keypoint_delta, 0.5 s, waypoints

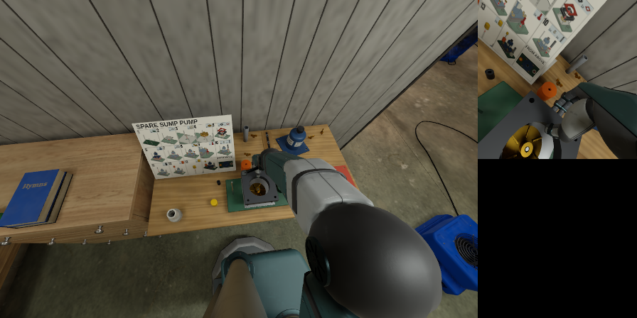R 82 674 286, 4 96 -27, -10 27 96, 22, tips 15 28 124, 23 64 125, 6 65 125. Base. Head 83 62. Camera 1635, 0 88 47, 100 0 0

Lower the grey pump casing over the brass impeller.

R500505501498504512501496483t503526491i499489497m500491497
